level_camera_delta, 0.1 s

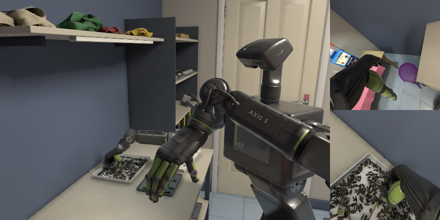R -296 649 1274, -1 100 0, -97 -1 23, 4, tips 18 33 106, 18 61 108, 6 44 75, -10 40 66, -21 39 60. L 17 300 512, 0 100 0, 88 0 48, 96, tips 15 12 123, 21 -106 124, 4 -106 125, -13 -107 122, -28 -104 102. Base. Camera 662, 0 24 97, 100 1 0

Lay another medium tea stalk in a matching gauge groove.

R498508491500500500501t499500500i500499500m500500500r500500500l500499500 L500500500500500500500 B500500500
